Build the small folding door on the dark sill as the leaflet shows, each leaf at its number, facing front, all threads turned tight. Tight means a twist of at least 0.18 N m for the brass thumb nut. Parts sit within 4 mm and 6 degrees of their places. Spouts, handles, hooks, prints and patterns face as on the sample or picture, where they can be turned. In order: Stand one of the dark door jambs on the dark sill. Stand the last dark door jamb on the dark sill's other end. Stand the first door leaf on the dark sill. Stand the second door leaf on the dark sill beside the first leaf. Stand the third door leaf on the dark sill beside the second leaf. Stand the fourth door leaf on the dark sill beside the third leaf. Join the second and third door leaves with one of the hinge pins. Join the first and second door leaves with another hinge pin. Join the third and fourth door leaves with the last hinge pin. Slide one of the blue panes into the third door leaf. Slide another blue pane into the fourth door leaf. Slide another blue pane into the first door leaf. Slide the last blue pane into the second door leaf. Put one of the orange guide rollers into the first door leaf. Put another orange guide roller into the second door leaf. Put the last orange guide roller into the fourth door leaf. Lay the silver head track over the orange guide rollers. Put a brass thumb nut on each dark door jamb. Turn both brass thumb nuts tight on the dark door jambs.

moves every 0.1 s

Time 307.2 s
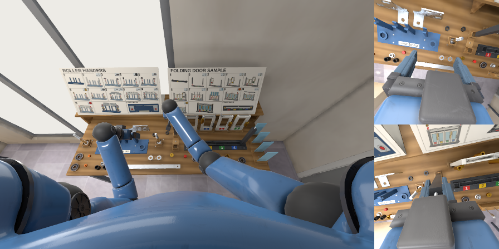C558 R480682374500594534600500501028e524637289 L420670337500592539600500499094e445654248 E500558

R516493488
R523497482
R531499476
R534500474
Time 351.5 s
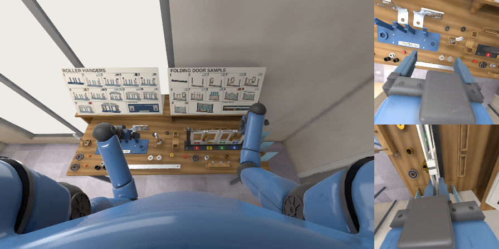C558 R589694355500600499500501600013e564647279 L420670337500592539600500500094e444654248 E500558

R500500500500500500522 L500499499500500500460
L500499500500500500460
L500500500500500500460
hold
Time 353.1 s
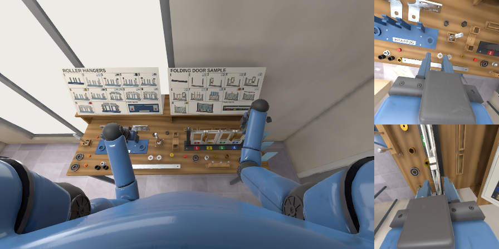C558 R588686355500600500500500600035e565646281 L426678337500595532600500500030e445654247 E500558

R487483497503500501500 L526537500491500500500
R476488493505499502500 L528540500490500500500
R464490490505499504500 L527540499490499499500
R455491487505500506500 L525536499492499499500
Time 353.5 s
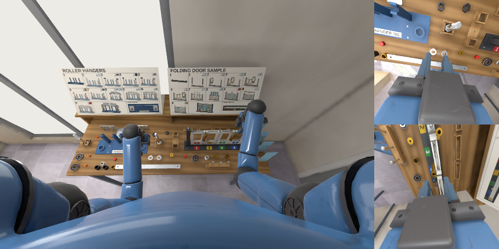C558 R576680351496600507499493600035e561649275 L438696336500598517600500500030e445654248 E500558

R451491486505500507500 L521529499493500500500
R448493485504499508500 L515521499495500500500
R447498484501499509500 L509513500497500499500
R448504484498499509500 L505506500
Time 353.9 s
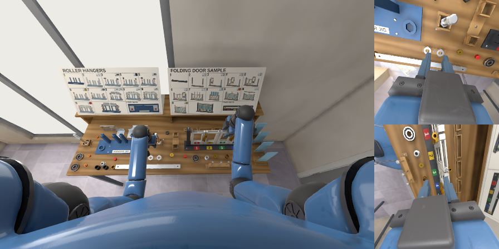C558 R553678345485598511499489599035e556652266 L444704336500599511600500500030e445654250 E500558

R449509484496499508500
R449514483494500508500
R450517483494500508500
R455517485494500507500
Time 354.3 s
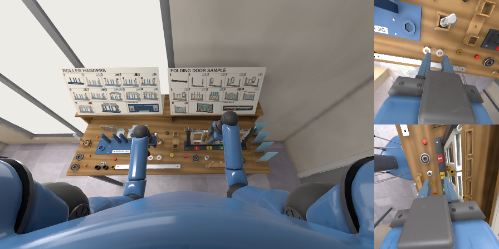C558 R531685338474597503500496600035e552653260 L444704336500599511600500500030e445654250 E500558

R462515487495500505500
R472511490497500504500
R483506495
R492503498
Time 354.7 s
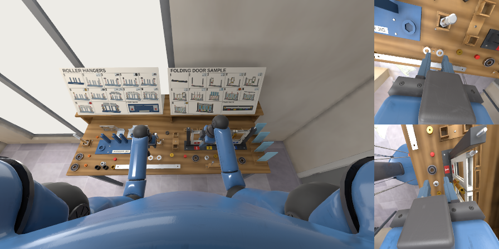C558 R520689334470595500500500600035e551653258 L444704336500599511600500500030e445654250 E500558

R497501499500500501500
hold
hold
hold
B500498500
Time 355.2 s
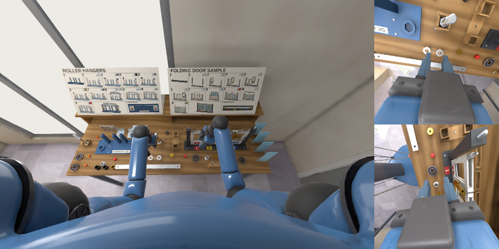C558 R520689334469595500500500600035e551653258 L444704336500599511600500500030e445654250 E500558

B499493500
R501500500 B497487500
B496481500
B495475500
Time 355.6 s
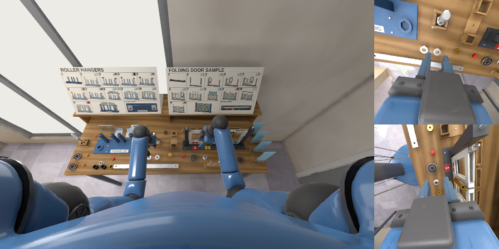C558 R521689334470595500500500600035e552653258 L444705336501599511600499500030e447654250 E500558

B494469500
B492465500
B492461500
B491458500
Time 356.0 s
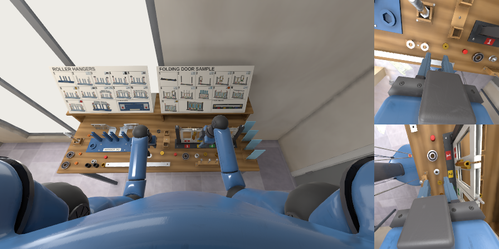C558 R520689334469595500500500600035e551653258 L444704336500599511600500500030e445654250 E500558

B491454500
B490451500
B490448500
B489447500
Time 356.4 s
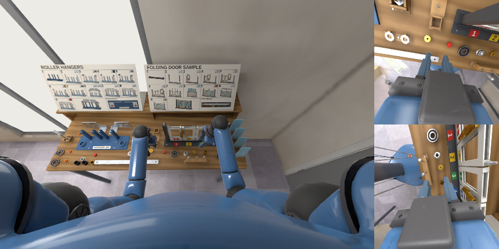C558 R520689334469595500500500600035e552653258 L444704336500599511600500500030e446654250 E500558

B489446500
B489446500
B489447501
B489447501
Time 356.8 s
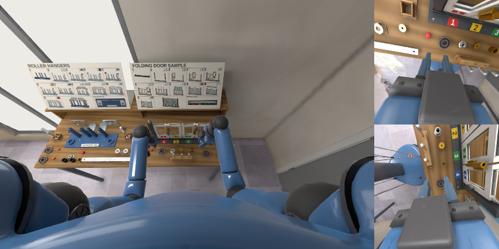C558 R520689334469595500500500600035e551653258 L444704336500599511600500500030e445654251 E500558

B489449500
B490452500
B491454500
B492457500
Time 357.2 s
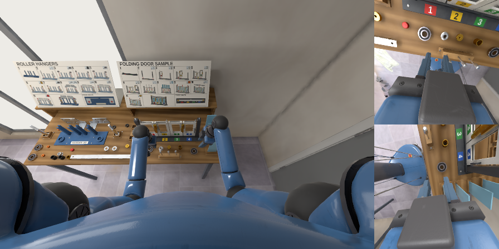C558 R520689334469595500500500600035e551653258 L444704337500599511600500500030e445654251 E500558

B492461500
B493466500
B494471500
B495476500
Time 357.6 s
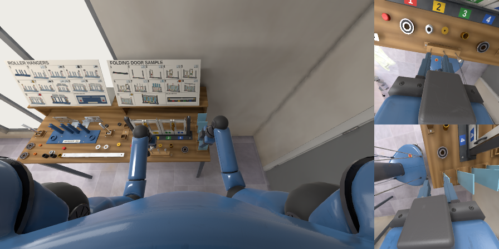C558 R520689334469595500500500600035e550653258 L443704336500599511600500500030e444654251 E500558

B496482500
B497488500
B498493500
hold
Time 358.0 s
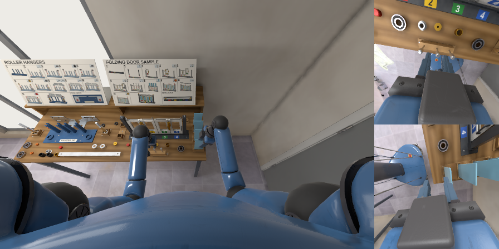C558 R520689334469595500500500600035e550653258 L443704336500599511600500500030e445654251 E500558

hold
hold
hold
hold
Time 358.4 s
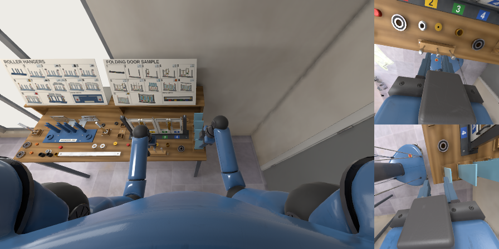C558 R520689334469595500500500600035e552653258 L444704336500599511600500500030e446654250 E500558

hold
hold
hold
hold
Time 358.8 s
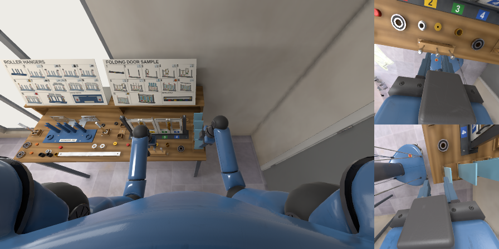C558 R520689334469595500500500600035e551653258 L444704336500599511600500500030e445654250 E500558

hold
hold
L502498499
L504497499
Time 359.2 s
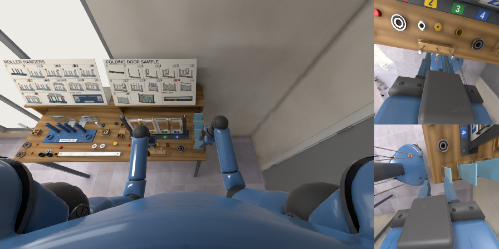C558 R520689334469595500500500600035e551653258 L444704336500599511600500500030e445654250 E500558

L503502500
L502511501499500500500
L501520502
L500524503
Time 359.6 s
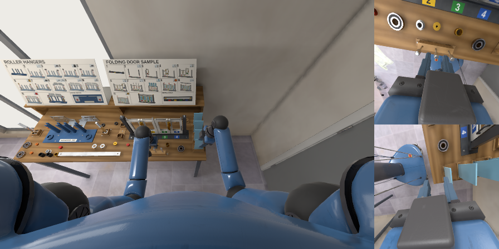C558 R520689334469595500500500600035e551653258 L445709337500600510600500500030e445654251 E500558

L500520502
L500513501
L500506500
hold
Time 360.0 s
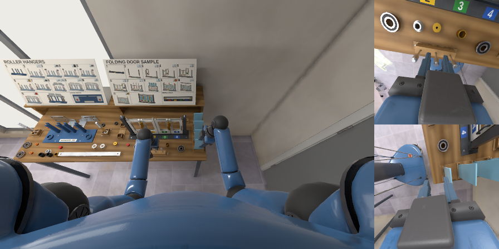C558 R520689334469595500500500600035e551653258 L445715337500600510600500500030e445654251 E500558

hold
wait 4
L500499500500500500470
hold
hold
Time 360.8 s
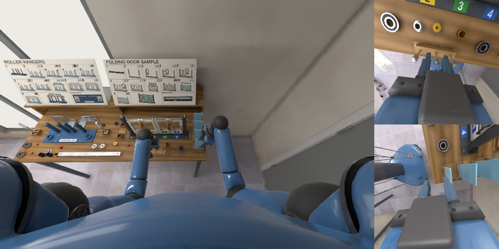C558 R520689334469595500500500600035e551653258 L445715337500599510600500500026e445654251 E500558

L500500500
hold
hold
L500497500
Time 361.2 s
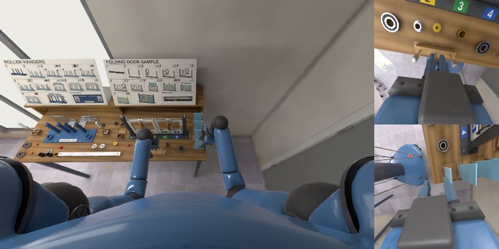C558 R520689334469595500500500600035e551653258 L445715337500600510600500500012e445654252 E500558

L500492500
L500484500
L500475500
L500468500
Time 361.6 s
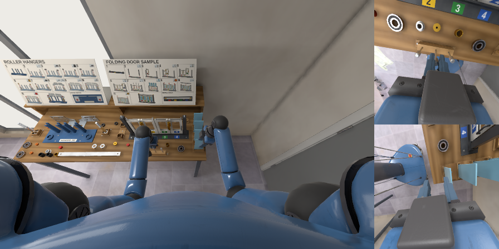C558 R520689334469595500500500600035e551653258 L445706337500599510600500500012e445654251 E500558

L500465500
L500465502
L500465506
L500466513501500500500
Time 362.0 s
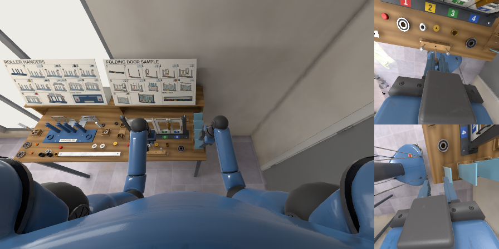C558 R520689334469595500500500600035e551653258 L445691339500599511600500500012e445654255 E500558

L500467524503500500500
L500467532505500500500
L500465536506500500500
L500464538506500500500
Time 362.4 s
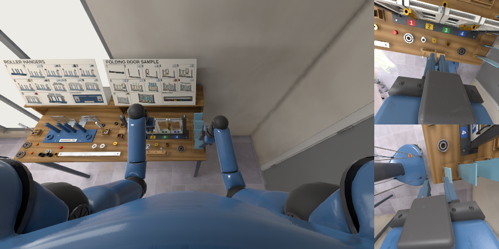C558 R520689334469595500500500600035e551653258 L445676353500598518600500500012e445652268 E500558

L500464538506500501500
L500464537506500501500
L500463537506500500500
L499465536505500500500
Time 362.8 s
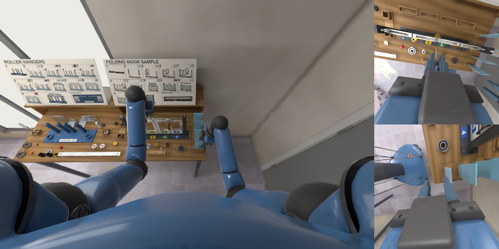C558 R520689334469595500500500600035e551653258 L445660370500597526600500500012e445646284 E500558

L499469532505500500500
L500476526
L500486518
L500498511498500500500
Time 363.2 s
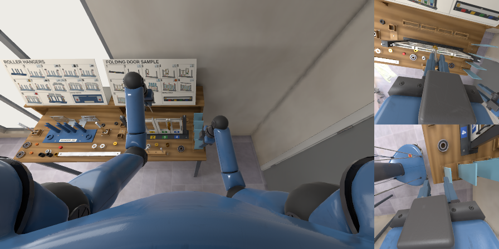C558 R520689334469595500500500600035e551653258 L445651380500596529600500500012e445639296 E500558

L500511505496500500500
L500518503495500500500
L500521504495500500500
L500520506494500500500
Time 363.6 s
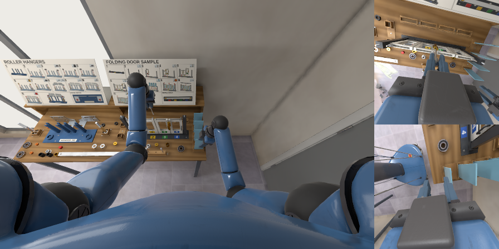C558 R520689334469595500500500600035e551653258 L445660382500598521600500500012e445638298 E500558

L500517506494500500500
L500514504493500500500
L500512500493500500500
L500508498495500500500
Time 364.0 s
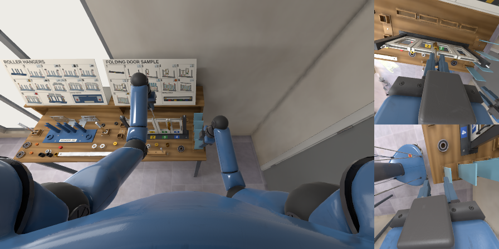C558 R520689334469595500500500600035e551653258 L445666383500599511600500500012e445635302 E500558

hold
hold
hold
hold
L500500500
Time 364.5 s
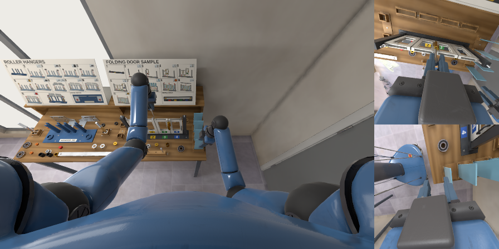C558 R520689334469595500500500600035e551653258 L445666383500599510600500500012e445635302 E500558

hold
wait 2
L500500500
L500503500
L500504500499500499500
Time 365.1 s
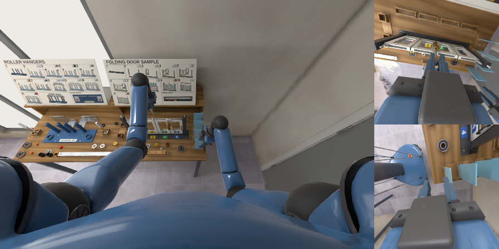C558 R520689334469595500500500600035e551653258 L445667384500599510600500500012e445635302 E500558

L500505500
L500505500
L500505499
L500504499
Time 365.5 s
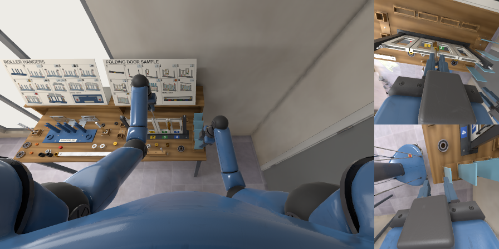C558 R520689334469595500500500600035e551653258 L445669384501600509600499500012e445635302 E500558

L500504500
L500503500
hold
hold
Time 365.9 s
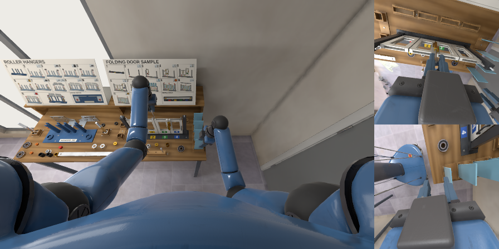C558 R520689334469595500500500600035e551653258 L445671384500600509600499500012e445635302 E500558

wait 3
L500499499
hold
hold
L500499500
hold
L500500500
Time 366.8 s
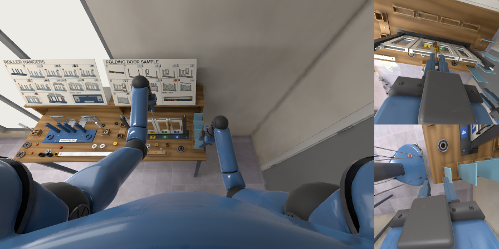C558 R520689334469595500500500600035e551653258 L445670384501600509600499500012e445635302 E500558

L500505500
L500510500
L500514500
L500517499499500500500
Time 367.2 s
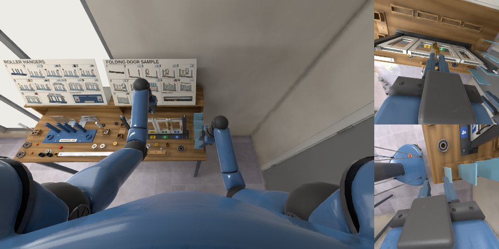C558 R520689334469595500500500600035e551653258 L445675384501600509600499500012e445636301 E500558

L500519500
L500520500
L500519500499500500500
L500518500
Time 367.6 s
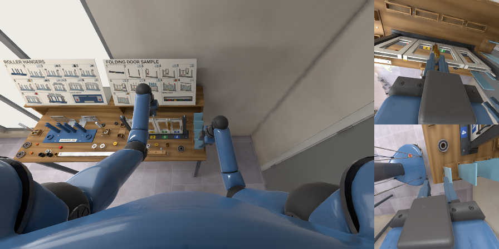C558 R520689334469595500500500600035e551653258 L445684384500600507600500500012e445636300 E500558

L500516500
L500514499
L500510499
L500506500
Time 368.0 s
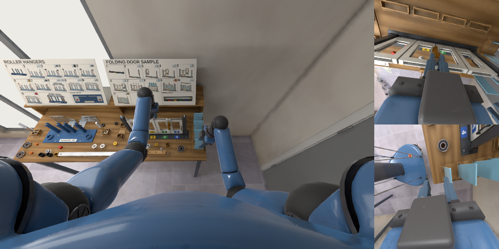C558 R520689334469595500500500600035e551653258 L445690384500600507600499500012e445637300 E500558

L500502500
hold
L500500500499500500500
hold
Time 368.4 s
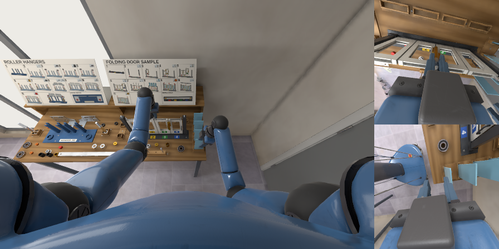C558 R520689334469595500500500600035e551653258 L445690384500600507600500500012e445636300 E500558

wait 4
L500501499
hold
hold
hold
L500501500500500500518
hold
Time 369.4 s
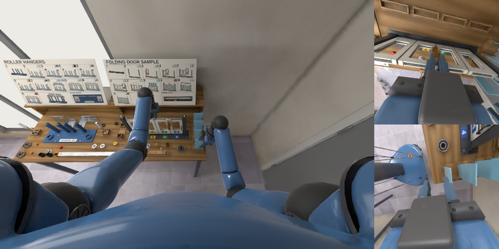C558 R520689334469595500500500600035e551653258 L445690384500600507600500500012e445636300 E500558

hold
hold
hold
hold
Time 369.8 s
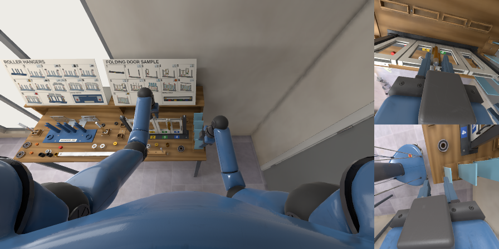C558 R520689334469595500500500600035e551653258 L445691384500600507600500500030e445636300 E500558

L500496500
L500491500
L500483500
L500476500
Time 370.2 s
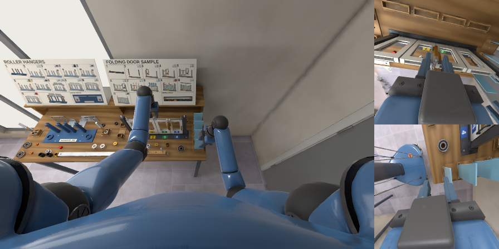C558 R520689334469595500500500600035e551653258 L445687384500600507600500500030e445636300 E500558

L499477497
L498486492
L496498484501500500500
L494508474503500500500
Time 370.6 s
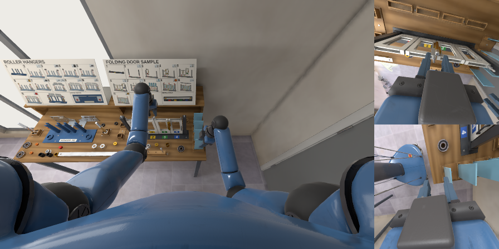C558 R520689334469595500500500600035e551653258 L444681380500600508600500500030e445638297 E500558

L492515465504500500500
L491519457504500500500
L490521453505500500500
L490522453505500500500
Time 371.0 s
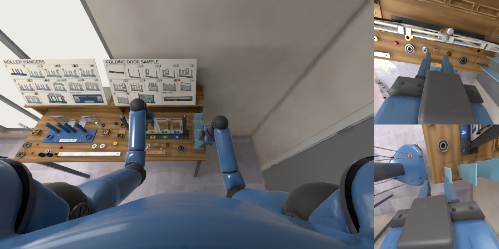C558 R520689334469595500500500600035e551653258 L440688363501599515600499500030e444649277 E500558

L490522453504500500500
L490521453504500500500
L490521455505500500500
L491519458505500501500
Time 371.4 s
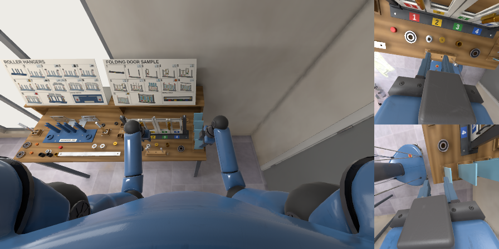C558 R520689334469595500500500600035e551653258 L435698342501598522600499500030e445654251 E500558

L492519465503500501500
L494520477502500500500
L497523490
L499527500
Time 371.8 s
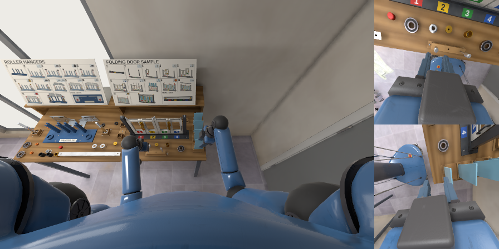C558 R520689334469595500500500600035e551653258 L433707332501597526600499500030e447654239 E500558

L500527505
L500519505
L500510503501500500500
L500504501
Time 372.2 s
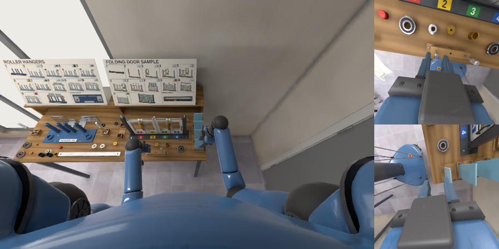C558 R520689334469595500500500600035e551653258 L433716333501597526600499500030e447654239 E500558

hold
hold
hold
hold
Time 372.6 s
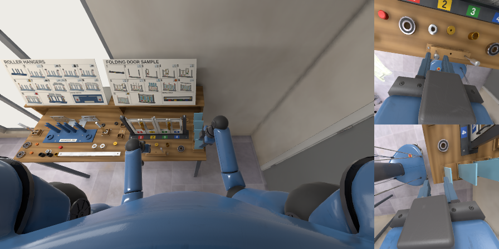C558 R520689334469595500500500600035e551653258 L433716333501597526600499500030e447654240 E500558

hold
L500499500
hold
hold
hold
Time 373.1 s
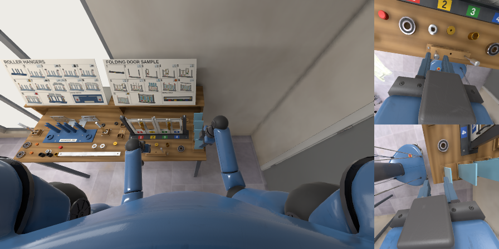C558 R520689334469595500500500600035e551653258 L433716333501597526600499500030e447654240 E500558

L500500501
hold
hold
hold
L500499499500500500470
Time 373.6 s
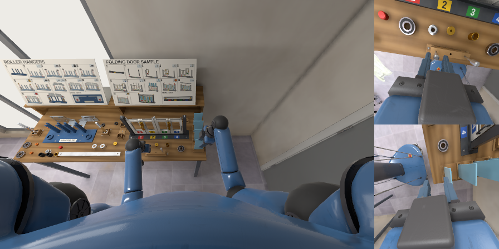C558 R520689334469595500500500600035e551653258 L433716334501597526600499500030e447654240 E500558

hold
L500500500
hold
hold
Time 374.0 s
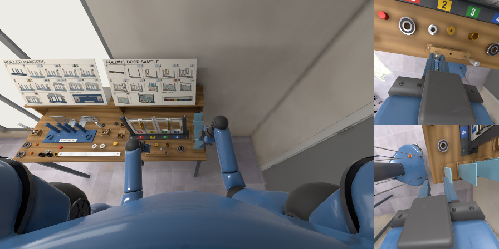C558 R520689334469595500500500600035e551653258 L433716334501597526600499500013e447654240 E500558

hold
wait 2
L500497500
L500491500
L499482500
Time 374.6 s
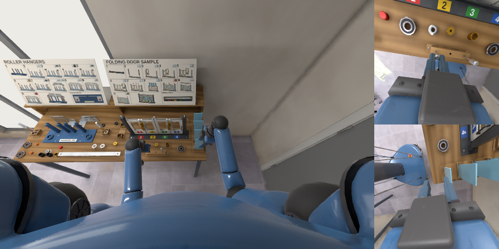C558 R520689334469595500500500600035e551653258 L433714334501597526600499500012e447654240 E500558

L499473499
L499469502500500501500
L498471506
L496471514
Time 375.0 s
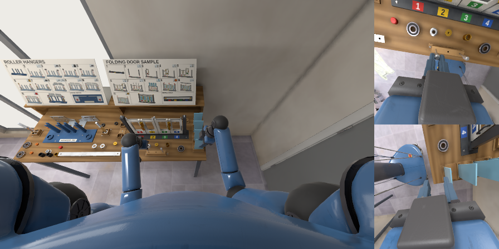C558 R520689334469595500500500600035e551653258 L432702335500597526600500500012e446654241 E500558

L493470524
L490467532
L488464535
L488462536501500500500
